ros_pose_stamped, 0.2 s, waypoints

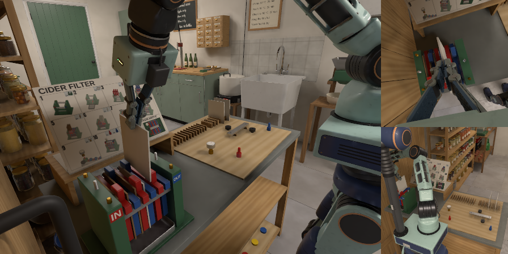R 396 500 332, 50 -2 -87, -2 -100 1, 3. Base. Camera -2 723 486, 65 -66 -38, -72 -69 -4
pose: {position: {x: 0.3963, y: 0.4998, z: 0.3319}, orientation: {x: 0.966, y: -0.010, z: 0.259, w: 0.007}}
gripper: {position: 0.0027}
base: {forward: 0.0000, left: 0.0000, turn_left: 0.000}

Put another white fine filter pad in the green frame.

pose: {position: {x: 0.3949, y: 0.5013, z: 0.3239}, orientation: {x: 0.966, y: -0.008, z: 0.258, w: 0.007}}
gripper: {position: 0.0000}
base: {forward: 0.0005, left: -0.0006, turn_left: 0.000}
